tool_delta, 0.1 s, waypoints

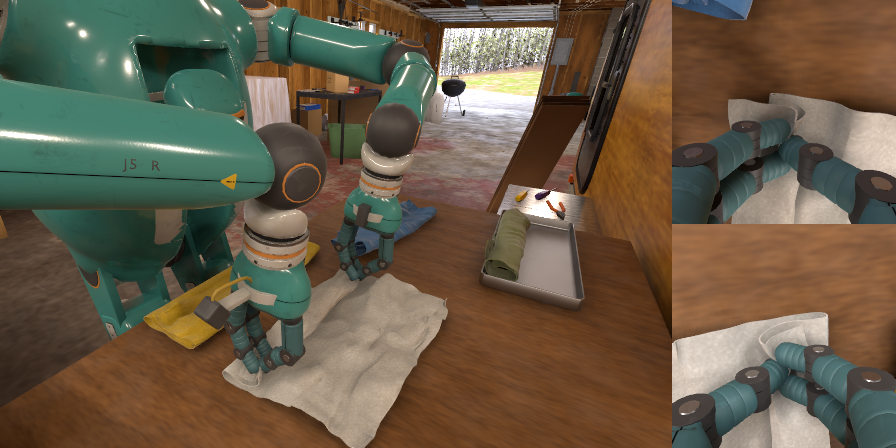R -74 313 315, -14 99 9, -83 -17 53, 0, tips 0 -6 145, 12 3 146, -12 4 146. L 48 314 512, -13 99 8, 83 16 -53, 0, tips 0 5 144, 12 -4 146, -12 -2 145. Base. Camera 1138, 1 41 91, 100 -3 0

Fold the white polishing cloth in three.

R501499502500500500500t500529480i500479487m500479487 L501502502500500500500t500475484i500521489m500519489 B500500500
